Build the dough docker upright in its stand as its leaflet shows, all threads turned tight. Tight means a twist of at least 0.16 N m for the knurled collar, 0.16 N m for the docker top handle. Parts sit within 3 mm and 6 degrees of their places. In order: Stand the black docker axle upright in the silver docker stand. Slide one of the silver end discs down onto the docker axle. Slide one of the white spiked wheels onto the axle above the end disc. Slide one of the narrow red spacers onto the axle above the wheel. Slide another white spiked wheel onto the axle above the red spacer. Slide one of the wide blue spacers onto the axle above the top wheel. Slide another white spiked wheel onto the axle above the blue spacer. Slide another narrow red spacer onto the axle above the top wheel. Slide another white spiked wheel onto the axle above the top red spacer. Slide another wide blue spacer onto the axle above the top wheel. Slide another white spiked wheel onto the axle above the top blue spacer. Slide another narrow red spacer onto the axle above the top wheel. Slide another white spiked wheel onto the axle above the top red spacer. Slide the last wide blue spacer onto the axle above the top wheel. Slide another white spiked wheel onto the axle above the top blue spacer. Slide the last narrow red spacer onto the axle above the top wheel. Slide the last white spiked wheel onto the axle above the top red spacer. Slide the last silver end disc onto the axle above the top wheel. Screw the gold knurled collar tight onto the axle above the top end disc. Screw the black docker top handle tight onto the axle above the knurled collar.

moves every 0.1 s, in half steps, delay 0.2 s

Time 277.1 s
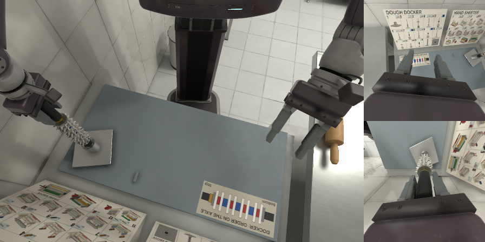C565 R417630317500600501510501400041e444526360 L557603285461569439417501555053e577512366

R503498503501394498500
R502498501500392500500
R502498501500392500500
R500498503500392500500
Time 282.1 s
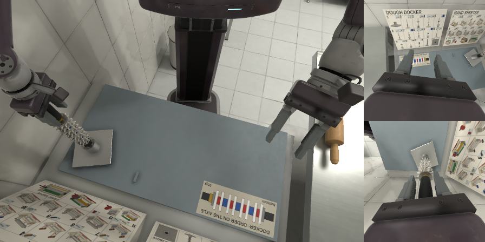C565 R425629316500600501492501400047e450522360 L557603285461569439417502555053e577512366

R585466496
R569470496
R551476499
R526486501
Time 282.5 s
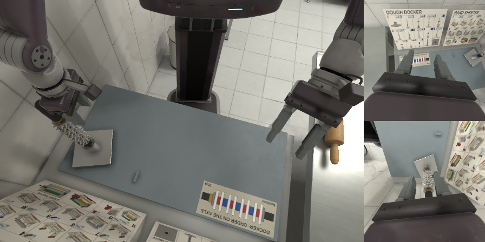C565 R446622314500600500492500400047e461516361 L558603285461569439417501555053e577512366

R507494501
R502498501
hold
hold
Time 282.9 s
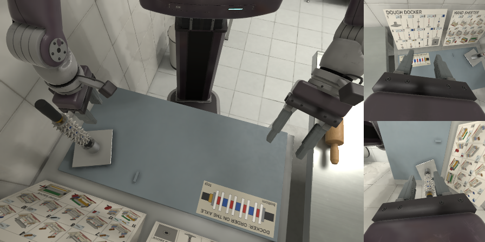C565 R449620314500600501492501400047e463515362 L557603285461569439417501555053e577512366

hold
hold
hold
hold
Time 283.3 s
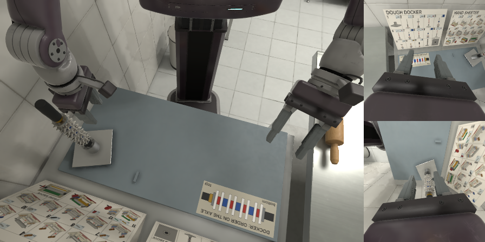C565 R449620314501600501492501400047e463515362 L557603285461569439417501555053e577512366

hold
hold
hold
hold
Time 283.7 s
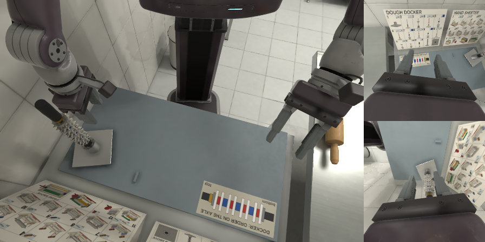C565 R449620314501600501492501400047e463515362 L557603285461569439417501555053e577512366

done
